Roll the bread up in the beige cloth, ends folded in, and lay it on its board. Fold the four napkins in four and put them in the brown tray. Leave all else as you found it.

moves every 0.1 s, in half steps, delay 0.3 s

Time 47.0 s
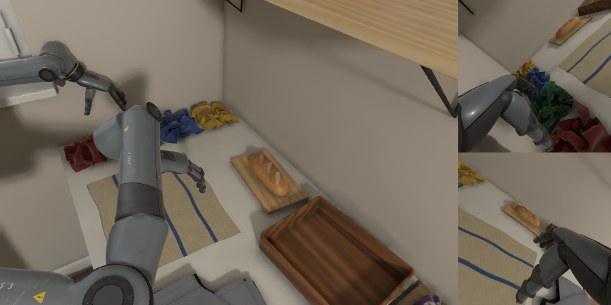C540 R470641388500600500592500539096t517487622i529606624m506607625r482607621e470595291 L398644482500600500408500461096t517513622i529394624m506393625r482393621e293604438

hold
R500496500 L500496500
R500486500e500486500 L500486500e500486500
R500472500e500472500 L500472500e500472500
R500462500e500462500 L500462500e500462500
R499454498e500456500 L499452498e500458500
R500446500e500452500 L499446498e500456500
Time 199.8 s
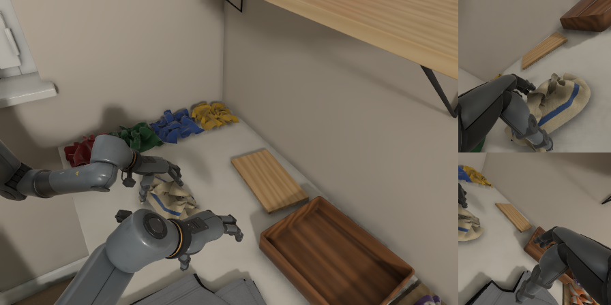C540 R492642346513598512572483567096t518487622i529605624m506607624r482607621e444579239 L455669412503600503422504438096t516513621i529394624m506393625r482393621e354660408

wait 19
L501504502
L501508502
L501510502
L501512502
L502512503
L502510503
L501510502
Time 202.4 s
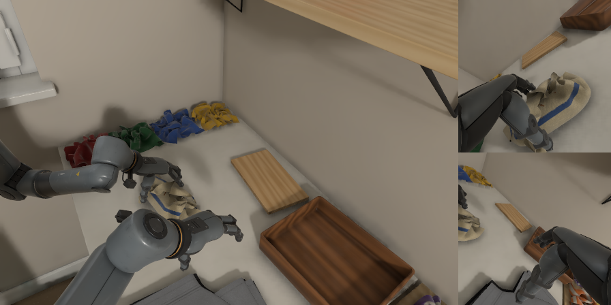C540 R492642346513598512572483567096t518487622i529605624m506607624r482607621e444579239 L456670412503600503422504438096t516513621i529394624m506393625r482393621e354660408

L499512498
L499512498
L499510498
L499512498
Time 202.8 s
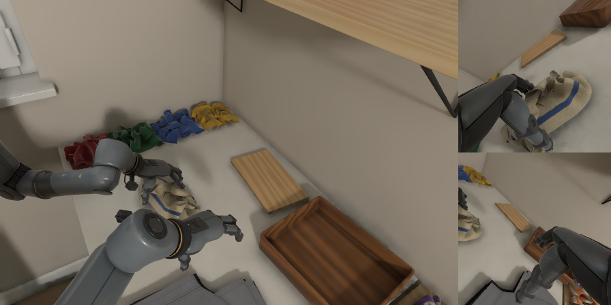C540 R492642346513598512572483567096t518487622i529605624m506607624r482607621e444579239 L456673412503600503422504438096t516513621i529394624m506393625r482393621e353660408

L500512500
L500510500
L499510498
L497510500
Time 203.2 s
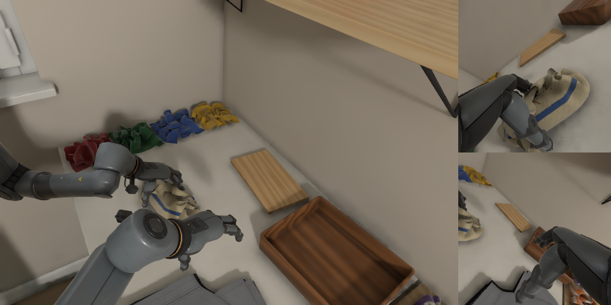C540 R492642346513598512572483567096t518487622i529605624m506607624r482607621e444579239 L456675412503600503422504438096t516513621i529394624m506393625r482393621e352660408

L498506501
hold
hold
hold
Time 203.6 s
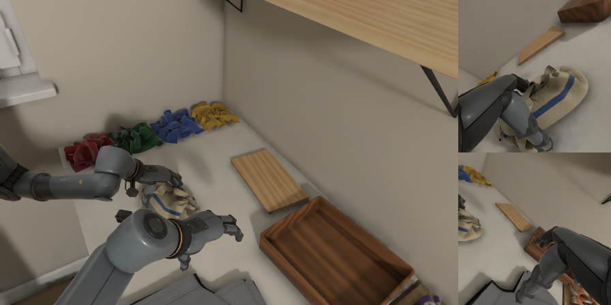C540 R492642346513598512572483567096t518487622i529605624m506607624r482607621e444579239 L456678412503600503422504438096t516513621i529394624m506393625r482393621e351660408

Lt500493502i500505501m500502500r500502500
Lt500485502i499511501m500508500r501507500
Lt500482502i499515501m500512500r501512500
Lt500486501i499512500m500512500r501511500
Lt500488500i499512500m500512500r501511500
Lt500488500i499512500m500512500r501512500
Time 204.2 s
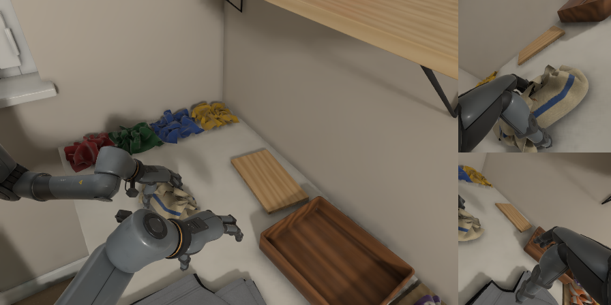C540 R492642346513598512572482567096t518487622i529605624m506607624r482607621e444579239 L456678412503600503422504438092t516506623i528400625m506395625r482396621e351660408

Lt501487500i499512500m500512500r501512500
Lt501499500i500500501m500512500r501512500
Lt501500500i500499500m500505500r501508500
Lt500494500i500502500m500500499r500502500
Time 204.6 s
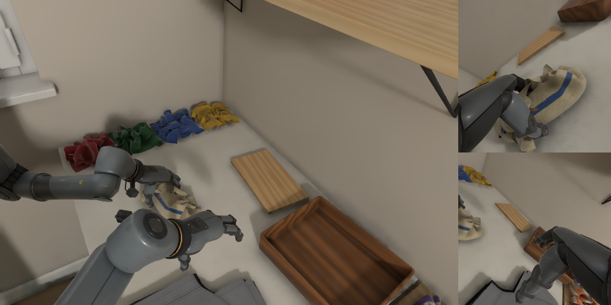C540 R492642346513598512572483567096t518487622i529605624m506607624r482607621e444579239 L456678412503600503422504438066t516494624i527412625m506411625r484411621e351660408

Lt500487500i500505499m500499499
Lt500484500i500507500m500501499
Lr500502500
Lt500486500
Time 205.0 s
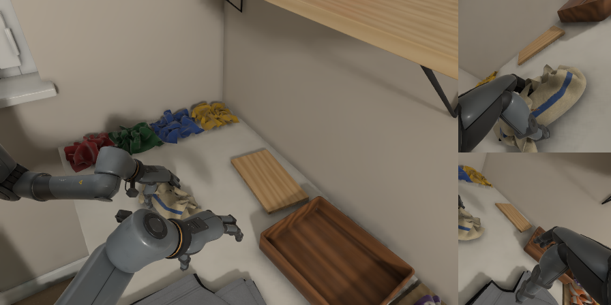C540 R492642346513598512572483567096t518487622i529605624m506607624r482607621e444579239 L456678412503600503422504438067t517498623i527413625m506416625r484418621e351660408

hold
hold
Lm500503500
hold
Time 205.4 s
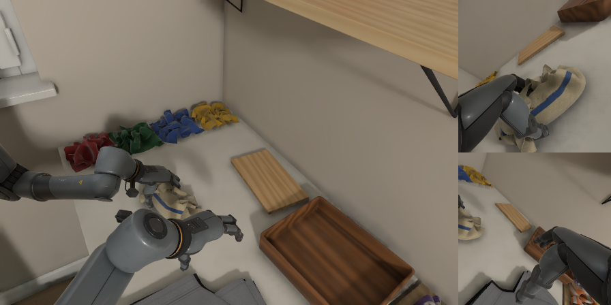C540 R492642346513598512572483567096t518487622i529605624m506607624r482607621e444579239 L456678412503600503422504438065t517495623i527413625m506414625r484417621e351660408

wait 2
L500490500
L502482499
L503480500
L504480502
L506480501
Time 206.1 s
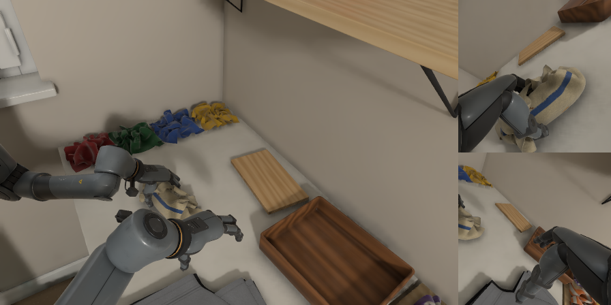C540 R492642346513598512572483567096t518487622i529605624m506607624r482607621e444579239 L456677412503600503422504438065t517495623i527413625m506414625r484416621e351660408

L507480500500502500500
L508480501
L510482503
L511484504499502498500
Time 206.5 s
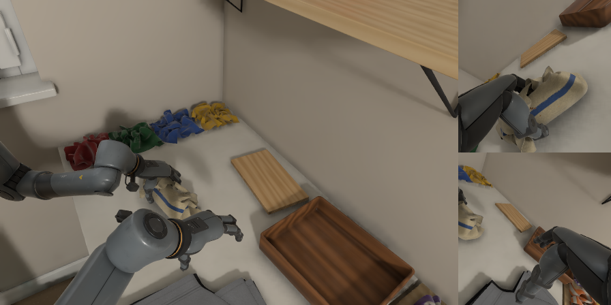C540 R492642346513598512572483567096t518487622i529605624m506607624r482607621e444579239 L457673412503600503421504438065t517495623i527413625m506414625r484416621e354660408

L511486504
L514488505
L516492505
L516494505500502500500e517496512
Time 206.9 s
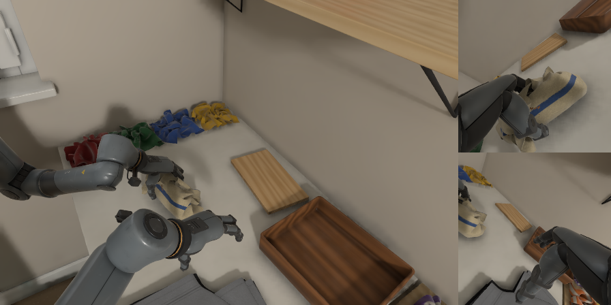C540 R492642346513598512572483567096t518487622i529605624m506607624r482607621e444579239 L459669413503600502421504439065t517495623i527414625m506414625r484416621e357660408

L516494505
L518496507
L519496505502502499500
L519496505e514496512
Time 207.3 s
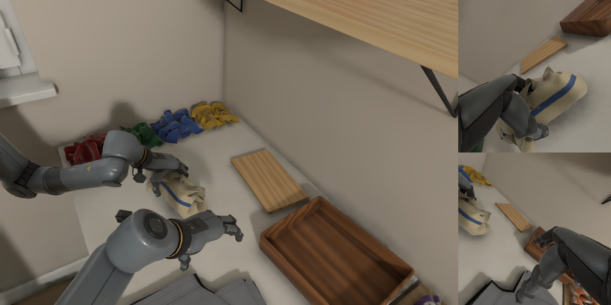C540 R492642346513598512572483567096t518487622i529605624m506607624r482607621e444579239 L463667414503600502420504440065t517495623i527414625m506414625r484416621e361660409

L519496505e516494518
L518498507e517494515
L519496505
L519496505499502498500
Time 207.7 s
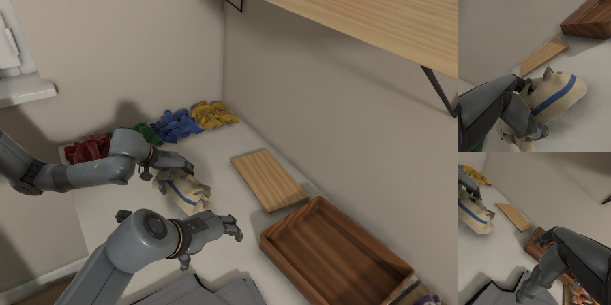C540 R492642346513598512572482567096t518487622i529605624m506607624r482607621e444579239 L467667415504600503419505441065t517495623i527414625m506414625r484416621e364659411

L518496504
L516496505
L516498505502502499500
L512498503
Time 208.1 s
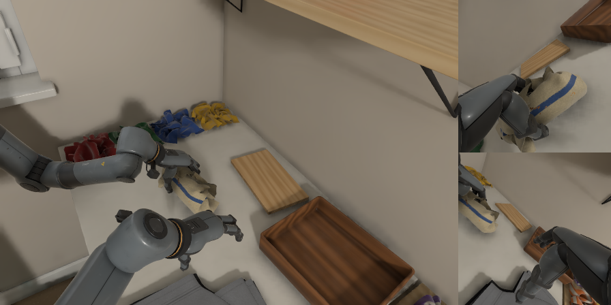C540 R492642346513598512572483567096t518487622i529605624m506607624r482607621e444579239 L471666416504600502419505442065t517495623i527414625m506414625r484416621e368657413

hold
hold
hold
hold
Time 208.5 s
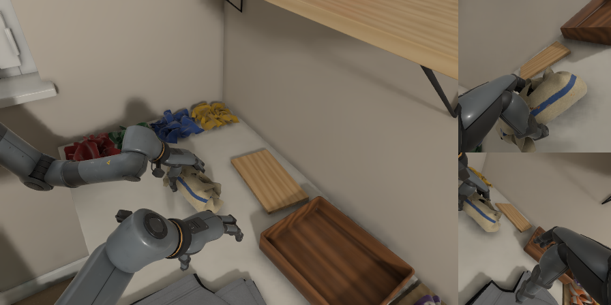C540 R492642346513598512572483567096t518487622i529605624m506607624r482607621e444579239 L474666417505600503418506442065t517495623i527414625m506414625r484416621e371657414

L514498505
L527496509500502500500
L533494510
L533494510500502500500
L533494510500504500500
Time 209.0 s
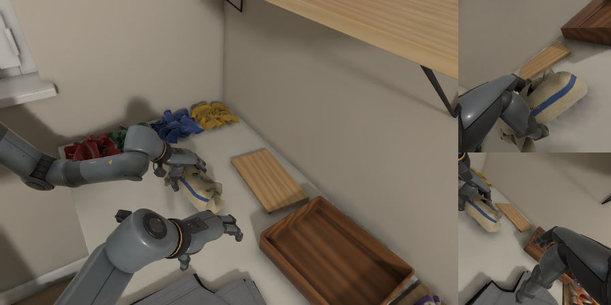C540 R492642346513598512572482567096t518487622i529605624m506607624r482607621e444579239 L477666418505600503418505443065t517495623i527414625m506414625r484416621e373656414

L533496510
L531494511502502499500
L533494510500504497500
L532496509
